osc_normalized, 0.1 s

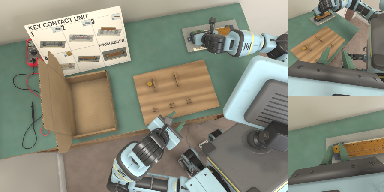R 685 -215 75, 67 -23 -70, -32 -95 0, 22. L 367 185 267, 14 -78 -61, -98 -18 0, 40. Base. Camera 352 355 1049, 20 -14 -97, -55 -83 1

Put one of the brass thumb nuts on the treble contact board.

[0.002, 0.001, -0.020, 0.000, 0.000, 0.000, 0.68, 0.000, 0.000, 0.000, 0.000, 0.000, 0.000, 0.28, 0.000, 0.000, 0.000]
